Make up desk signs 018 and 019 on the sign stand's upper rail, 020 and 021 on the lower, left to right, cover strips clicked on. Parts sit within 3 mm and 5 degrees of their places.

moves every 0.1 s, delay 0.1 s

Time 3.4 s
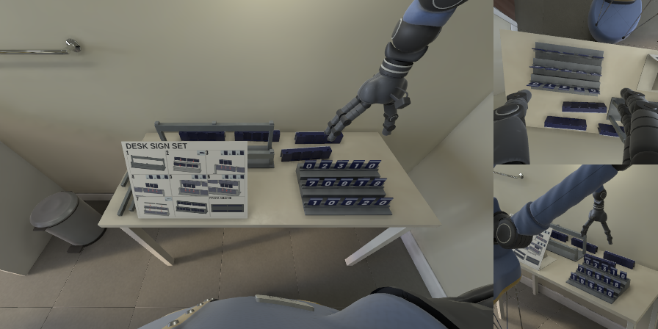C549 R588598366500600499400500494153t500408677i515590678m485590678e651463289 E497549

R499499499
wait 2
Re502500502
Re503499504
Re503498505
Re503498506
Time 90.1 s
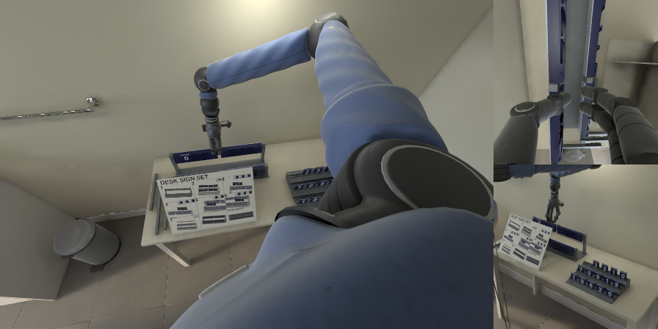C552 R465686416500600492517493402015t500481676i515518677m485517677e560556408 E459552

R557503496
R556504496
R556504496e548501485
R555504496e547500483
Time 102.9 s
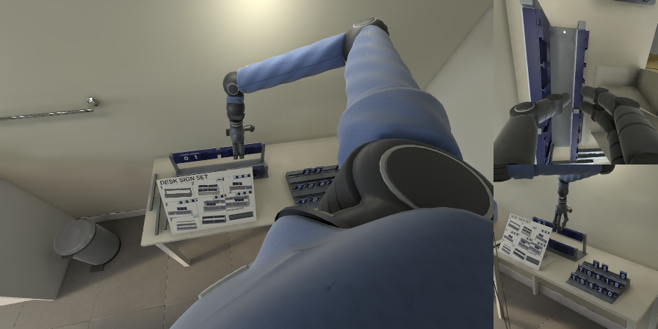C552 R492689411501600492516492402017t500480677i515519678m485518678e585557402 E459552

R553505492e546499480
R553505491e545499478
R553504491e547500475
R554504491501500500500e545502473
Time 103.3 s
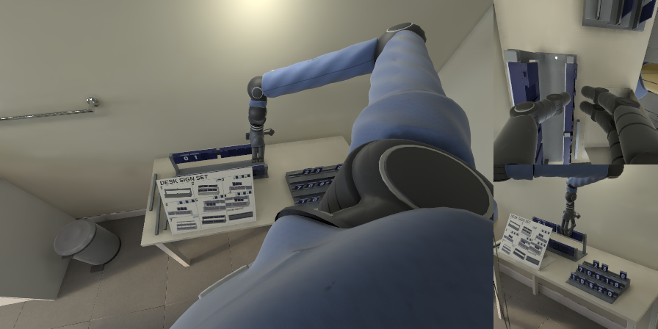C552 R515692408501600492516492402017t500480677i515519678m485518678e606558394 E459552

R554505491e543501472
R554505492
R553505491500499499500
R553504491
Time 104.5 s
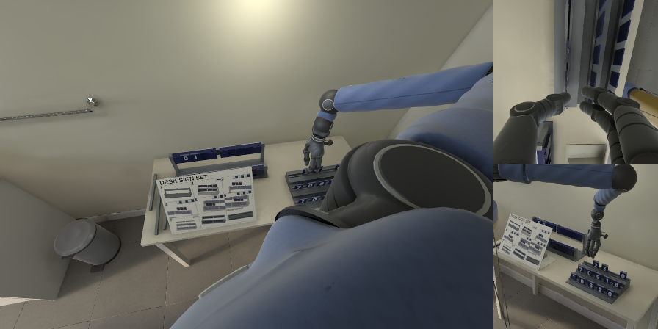C552 R584700399501600492517492402017t500480677i515519678m485518678e654556352 E459552

R554506493e520497467
R553507493e517498470
R553508493
R553509494
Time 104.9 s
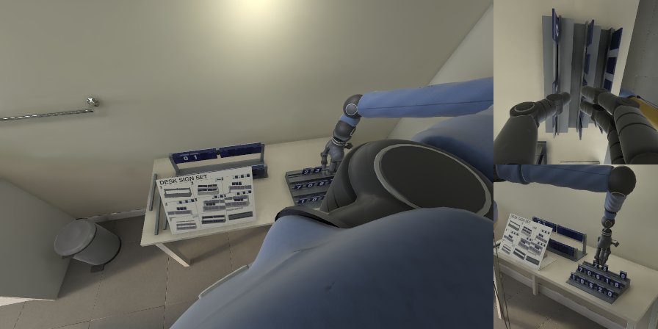C552 R607703397501600493518493402017t500480677i515519678m485518678e663555337 E459552

R552511495
R548514496e506500488
R543515498e503503493
R532512499
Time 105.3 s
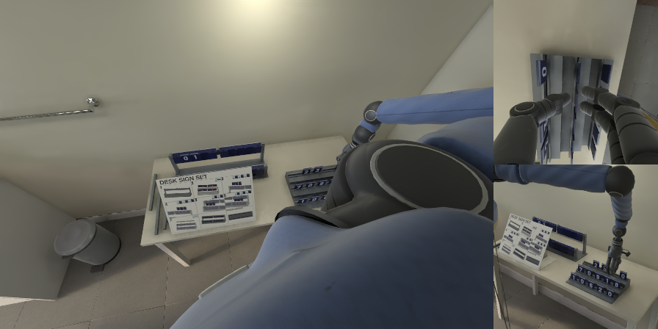C552 R629709395501600493518493402017t500480677i515519678m485518678e667552328 E459552

R519507500
R508503499
hold
hold
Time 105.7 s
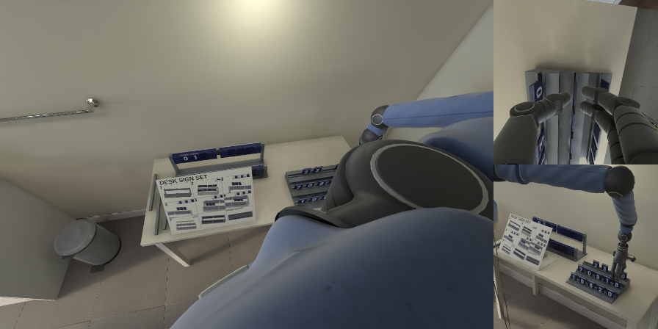C552 R636712395501600493518493402017t500480677i515519678m485518678e668553327 E459552

R499506499
R499513499t500504500i500497501m500495500
R499516499t500505500i500496501m500494500
R499514499t500505500i500496500e494507512
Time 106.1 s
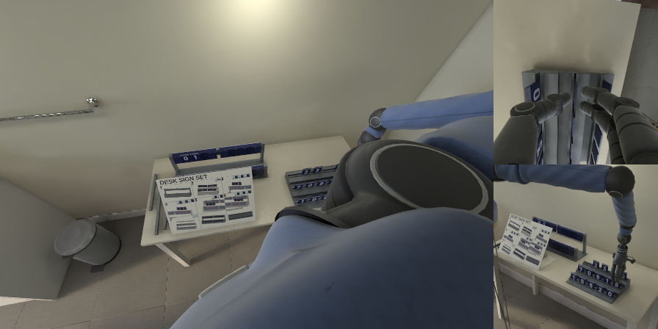C552 R636716395501600493518493402014t500481677i515518678m485517678e667553329 E459552

R499508499t500505500i500494500m500494500
R499501499t500505500i500494500m500494500
Rt500505500m500494500
Rt500501500i500494500m500499500
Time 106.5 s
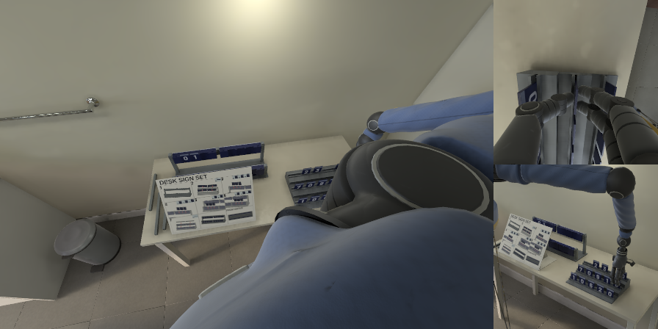C552 R636719395501600493518493402002t500487677i515512679m485511679e666555331 E459552

Rt500512494i500491495m500490495
Rt500524486i500481490m500480489
Rt500534479i500475486m500472485
Rt500532480m500474486
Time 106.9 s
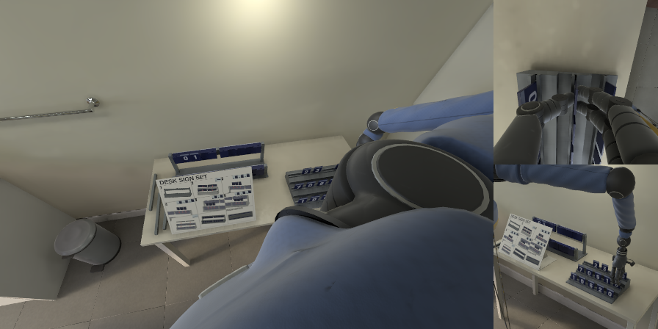C552 R636719395501600493518493402000t500489676i515509678m485509678e666555331 E459552

R499495499
R499488499t500531481m500473486
R500483499
R500482499
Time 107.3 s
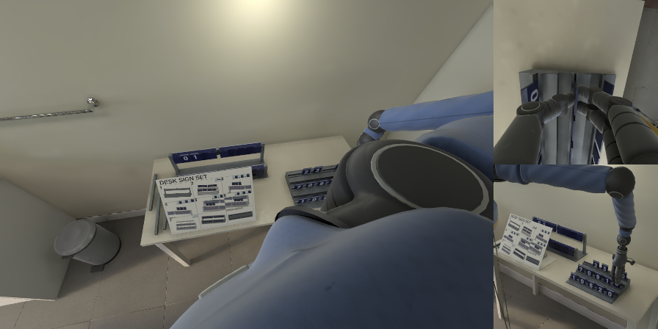C552 R636716395501600493518493402000t500489675i515509677m485509678e667554330 E459552

R499478501
R496472503e504498492
R488468508e501499496
R474468513e497500508
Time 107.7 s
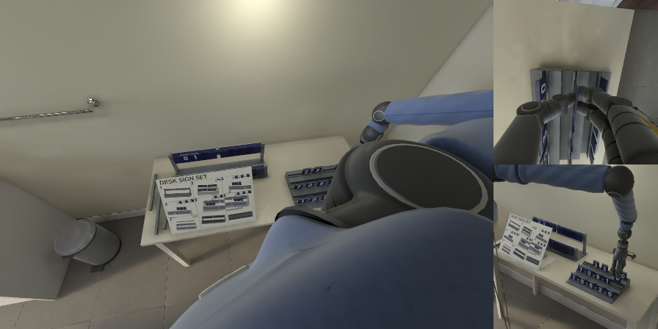C552 R635707396501600493517493402000t500489675i515509677m485509678e669552325 E459552

R460472515e492501518
R451478512e490504523
R445483507e488505526
R444486503e486506530
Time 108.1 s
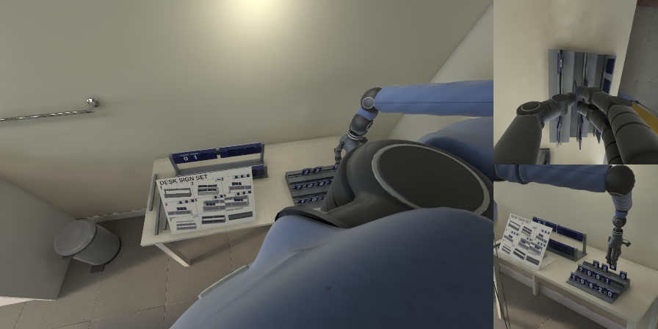C552 R618696401501600493517493402000t500489675i515509677m485509678e667552329 E459552

R444488502e484506531
R443490501
R443491502
R443492502
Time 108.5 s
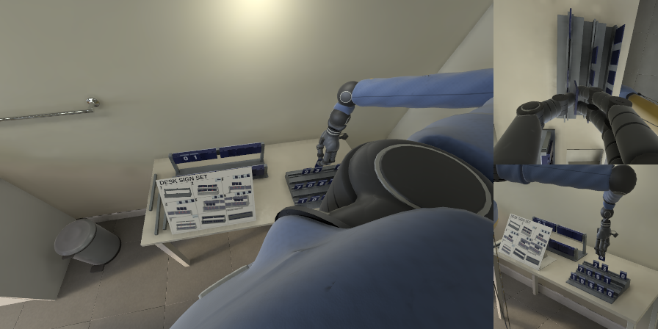C552 R594692403501600493517493402000t500489675i515509677m485509678e661554340 E459552

R443493502
R444494502
R444494502
R444494502
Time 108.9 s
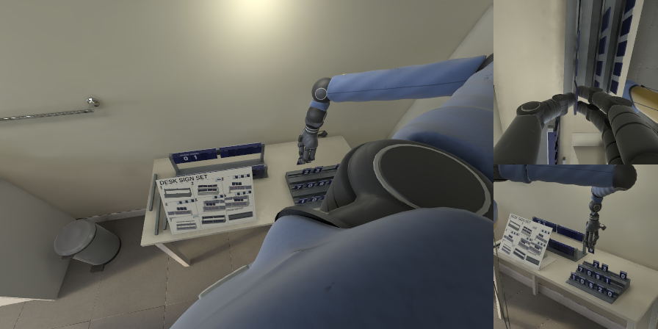C552 R572690404501600493517493402000t500489675i515509677m485509678e651555356 E459552

R443495502499500501500
R443495503
R444494503
R444494503e459500536
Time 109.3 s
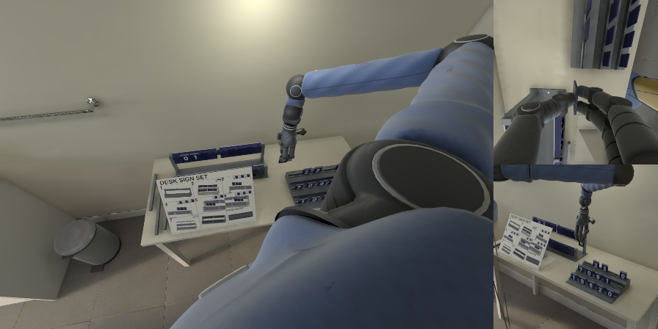C552 R545688406501600492517492402000t500489675i515509677m485509678e636557372 E459552

R444495503e455500535
R443494504
R444496502
R444495502
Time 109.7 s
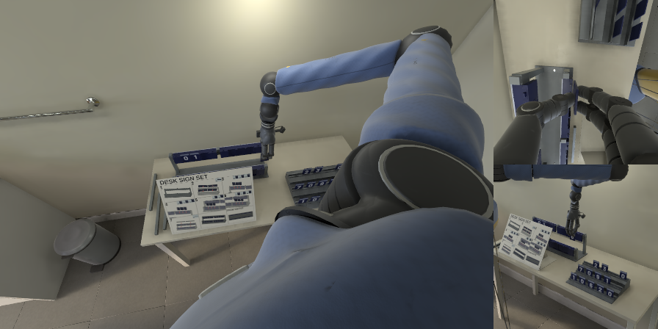C552 R521686408501600492517492402000t500489675i515509677m485509678e617557387 E459552

R444495502
R444495503
R443495504e449501522
R444495504e448500520
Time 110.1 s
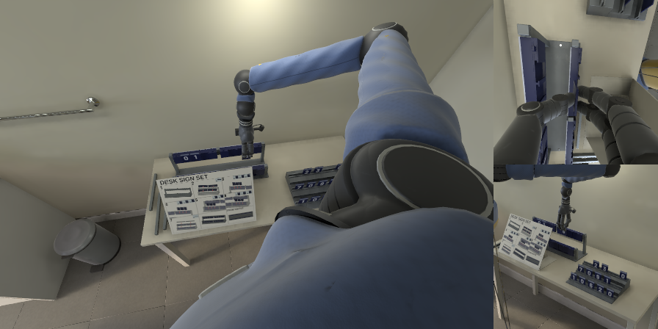C552 R497685410501600492517492402000t500489675i515509677m485509678e597558398 E459552

R443495504e449501517
R444496504500500501500e448503515
R444496505e447502513
R444496506e446502511
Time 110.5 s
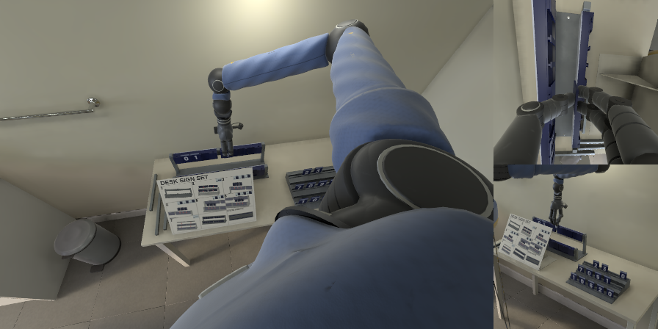C552 R473685412501600492517492402000t500489675i515509677m485509678e574559406 E459552

R446495507
R448496508
R457497508
R469498506
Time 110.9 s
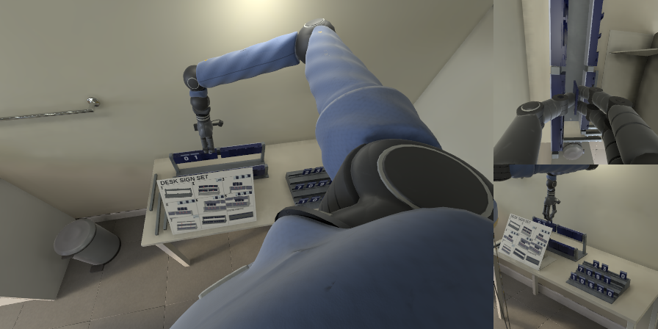C552 R451684416501600492517492402000t500489675i515509677m485509678e552559409 E459552

R482498503
R493498500
hold
R500498499
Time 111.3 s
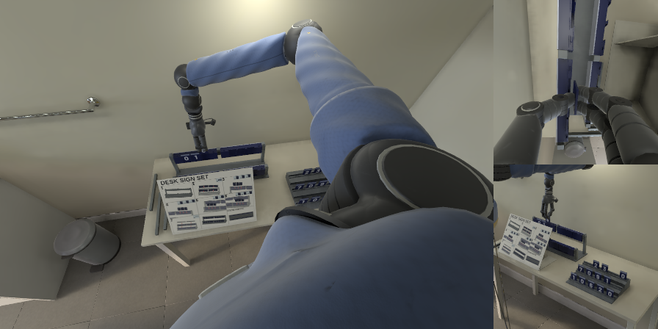C552 R444684418501600492517492402000t500489675i515509677m485509678e544560409 E459552

hold
R499499500
R500499503
R501500505
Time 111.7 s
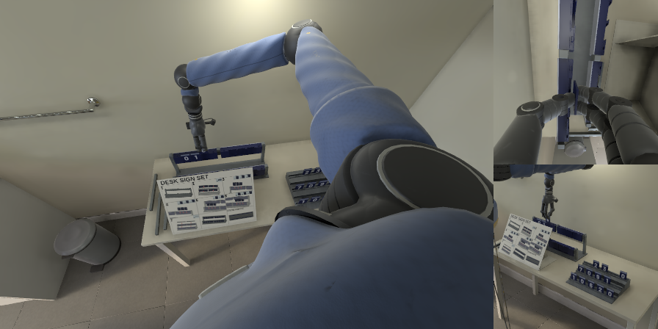C552 R444684418500600492517492402000t500489675i515509677m485509678e543560409 E459552

R501501505
R500502503500499500500
R500502500
R500502498500500500500
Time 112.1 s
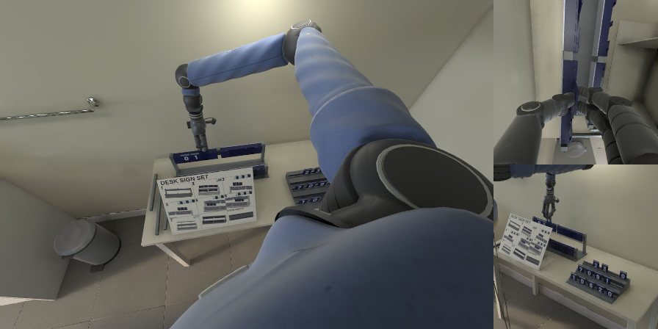C552 R444685421500600492518492402000t500489675i515509677m485509678e543560409 E459552

R500502498
R500502499
R500503499
R500502498
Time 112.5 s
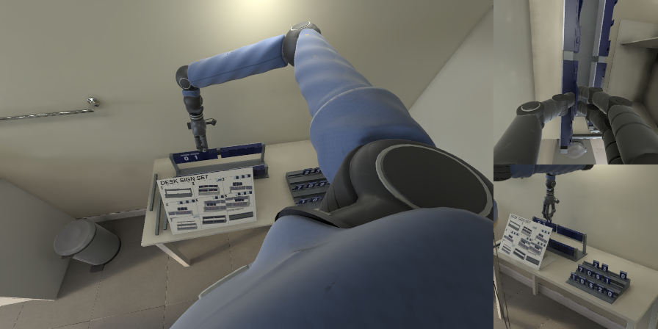C552 R444687421500600492518492402000t500489675i515509677m485509678e543561409 E459552

hold
R500499498
hold
hold
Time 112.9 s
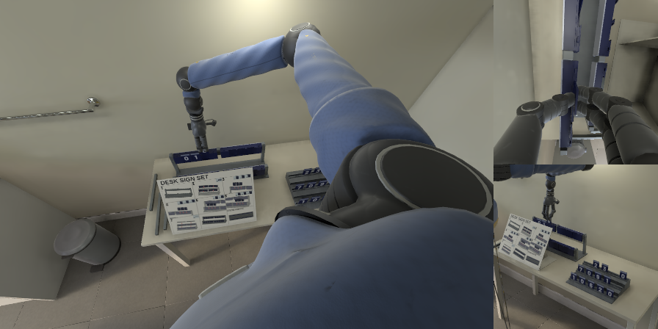C552 R444688421500600492518492402000t500489675i515509677m485509678e543562409 E459552

R500505499
R500512499t500524487i500481491m500479489
R500514498t500508496i500493497m500492497
R500511499t500499500i500501500m500501500e494505500
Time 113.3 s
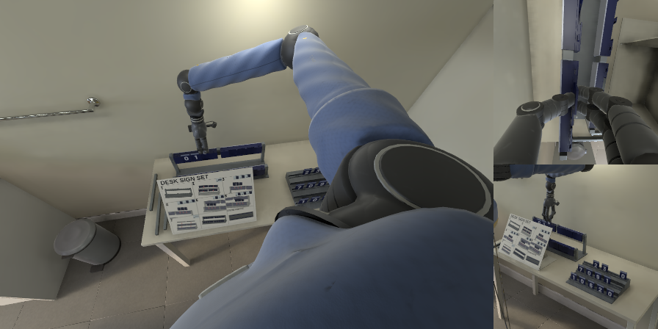C552 R444691421500600492518492402000t500489676i515509678m485509678e542563409 E459552

R500506498t500498500i500502500m500502500
R500501498t500497500i500503500m500503500
Rt500496500i500504500m500504500
Rt500492500i500507500m500509500
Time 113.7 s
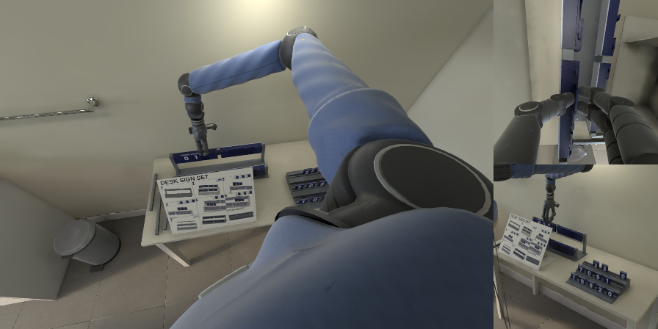C552 R444694420500600492518492402003t500486676i515512678m485512678e541564409 E459552

Rt500491501m500507500
Rt500491501
R500497499t500493501
R501489499t500494501
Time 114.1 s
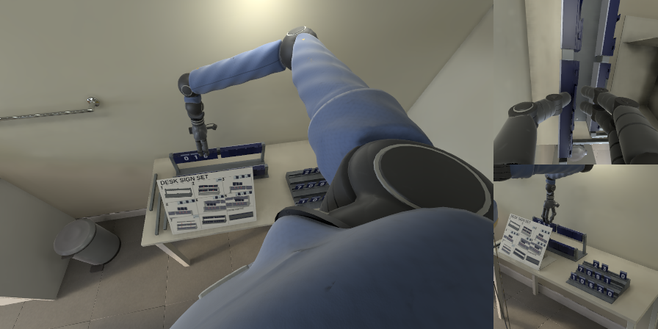C552 R444694421500600492518492402018t500479676i515518678m485519678e541564409 E459552

R504481498t500498501
R516478498t500503500
R530481498t500505500
R544488497
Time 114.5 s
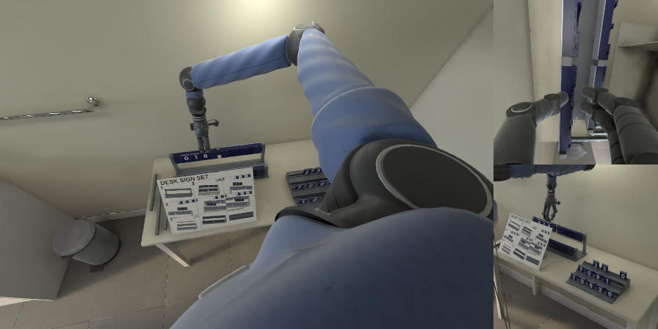C552 R449687420500600492518492402020t500476677i515519678m485519678e546561409 E459552

R552494496
R556498497
R556500497e549496491
R555502495
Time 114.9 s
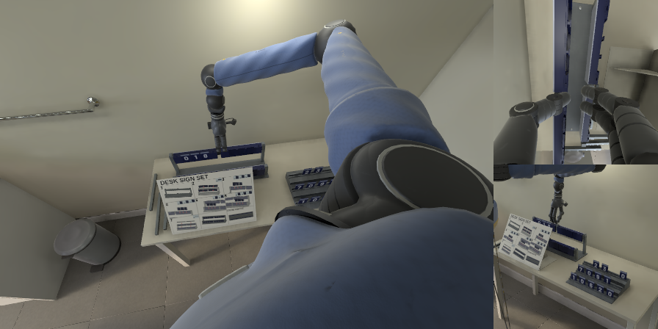C552 R471685420500600492518492402017t500479676i515519678m485519678e566559407 E459552

R554503495
R555504495500500499500
R555504496
R556504496
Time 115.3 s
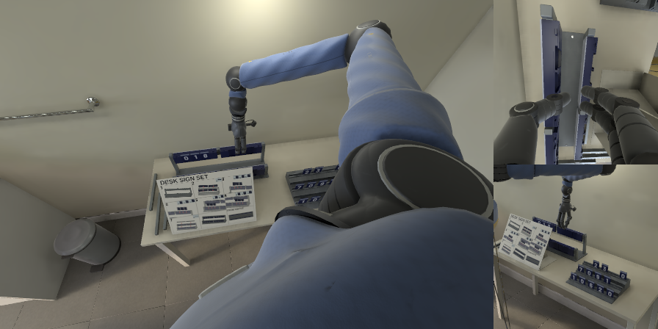C552 R494687418500600492518492402017t500480676i515519678m485519678e587558402 E459552

R555504496
R555503496e544497478
R555504495
R555504495
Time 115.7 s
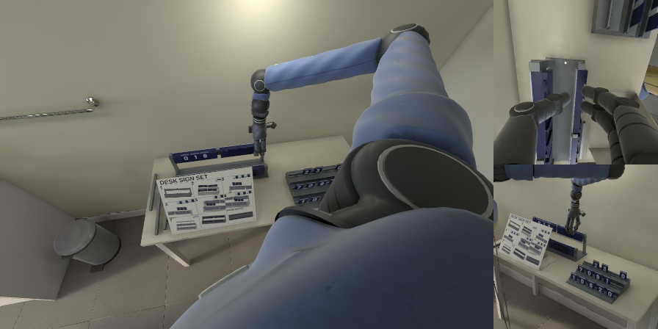C552 R518689417500600492518492402017t500480676i515519678m485519678e608557393 E459552

R556504495
R556504496
R555504496501500499500
R554504496
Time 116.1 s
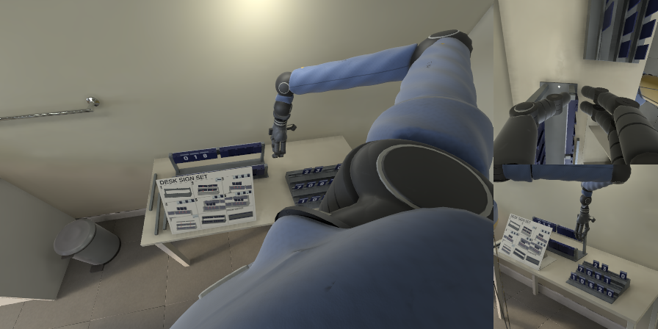C552 R542691416500600492518492402017t500480676i515519678m485519678e626557381 E459552

R555505496
R555505496
R555504496
R556504496
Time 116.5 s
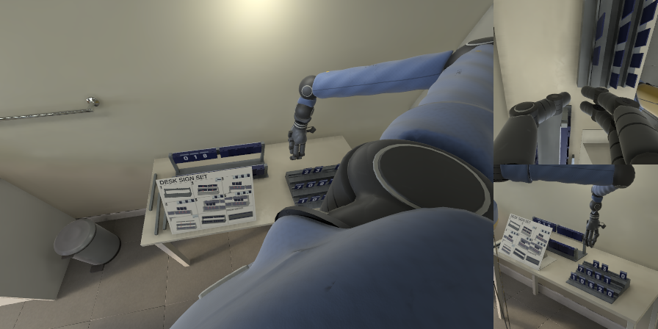C552 R566694415501600493518493402017t500480676i515519678m485519678e641557368 E459552

R556505496
R555505496
R555505496
R554506496
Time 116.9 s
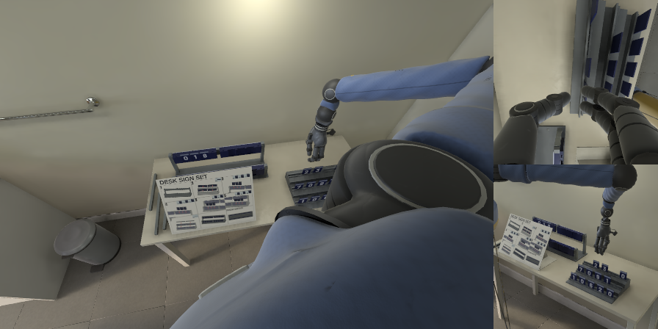C552 R590696414501600492518492402017t500480676i515519678m485519678e652555355 E459552

R555507496
R555508498
R554509498
R551512499
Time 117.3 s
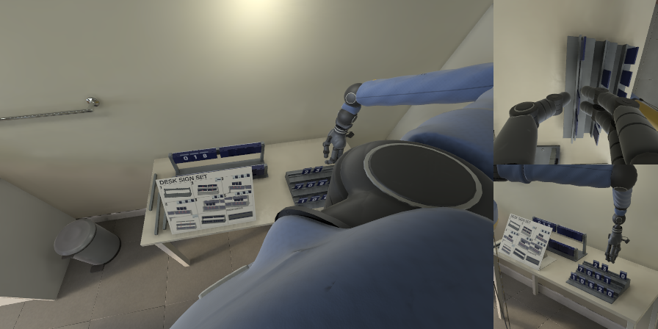C552 R613700413501600492518492402017t500480676i515519678m485519678e658552345 E459552

R547513499
R536511500501500499500
R524508499
R511503500
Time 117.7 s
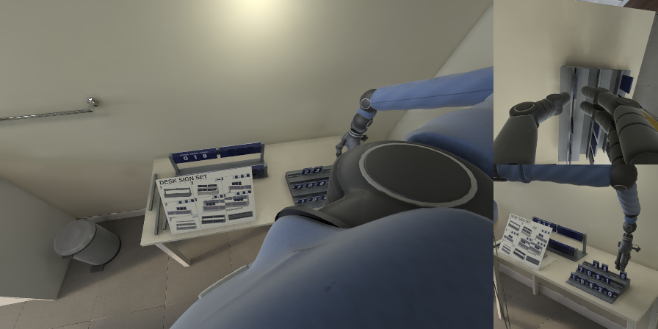C552 R631706413501600492518492402017t500480676i515519678m485519678e660550341 E459552

hold
hold
hold
hold
